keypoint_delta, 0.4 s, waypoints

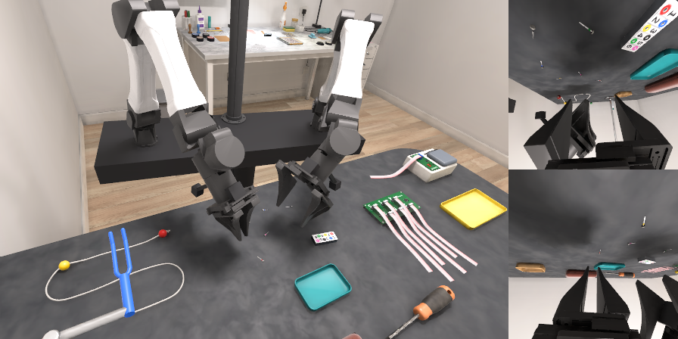R 17 487 372, 54 69 -48, 73 -11 68, 15. L 133 469 429, -58 65 -50, 65 0 -76, 75. Camera 548, 6 63 77, 100 -9 0

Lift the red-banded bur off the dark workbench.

R523510499494500497491507501 L500500500
